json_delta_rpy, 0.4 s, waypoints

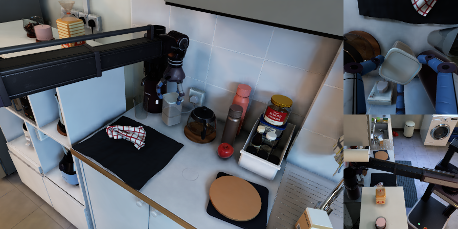R 454 -779 130, 1 0 -100, 96 29 0, 82, tips 0 -48 146, 43 24 146, -44 24 146. Camera -395 -513 657, 78 -25 -57, -25 -96 7

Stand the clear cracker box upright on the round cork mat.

{"arm": {"position": {"x": 0.9, "y": -0.9, "z": 36.8}, "rotation": {"roll": 0.1, "pitch": 0.1, "yaw": 0.0}, "grip": 0.48, "thumb": {"thumb_x": 0.0, "thumb_y": 29.9, "thumb_z": -7.5}, "index": {"index_x": -39.1, "index_y": -21.8, "index_z": -14.8}, "middle": {"middle_x": 40.0, "middle_y": -21.6, "middle_z": -14.0}}}
